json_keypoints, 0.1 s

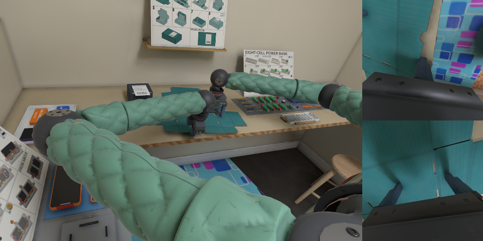R 801 -294 15, 0 0 -100, -41 -91 0, 110. L 704 -108 15, 24 -10 -96, -88 39 -26, 0. Base. Camera 122 426 600, 66 -51 -56, -54 -83 13
{"right": {"points": [800.4, -293.7, 134.7, 826.9, -234.4, 14.8, 774.3, -352.8, 14.6]}, "left": {"points": [674.8, -95.5, 130.9, 694.8, -104.1, 12.5, 712.5, -111.9, 17.7]}, "base": [0.0, 0.0, 0.000]}

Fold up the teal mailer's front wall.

{"right": {"points": [799.7, -293.1, 116.8, 826.1, -233.6, -3.2, 773.5, -352.4, -3.3]}, "left": {"points": [666.1, -90.8, 129.7, 701.6, -106.4, 15.7, 718.7, -114.0, 23.9]}, "base": [0.2, 0.0, 0.000]}
